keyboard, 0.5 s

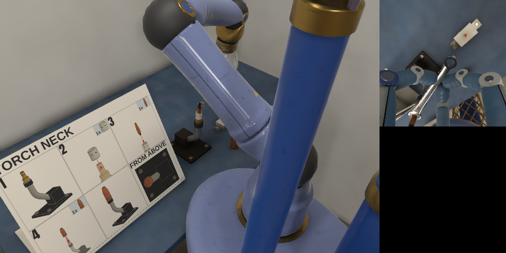R 94 595 873, -10 99 7, 88 12 -46, 6, tips 0 -17 133, 7 5 132, -7 4 132. Base. Camera 1619, 1 65 76, 100 -2 0

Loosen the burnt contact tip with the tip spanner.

> a2 s4 j1 x6
